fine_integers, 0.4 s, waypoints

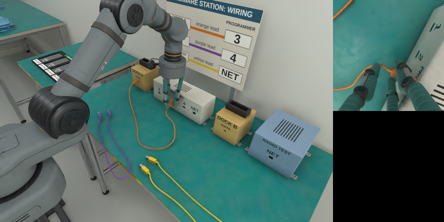R 636 24 58, -6 0 -100, 41 91 -3, 32. Base. Camera 114 -475 611, 55 54 -64, 70 -71 0
63564,2372,5773,-6414,-30114,260,3152,0,0,0

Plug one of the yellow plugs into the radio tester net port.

60989,1350,9033,-6157,-30185,264,2257,1,-1,0
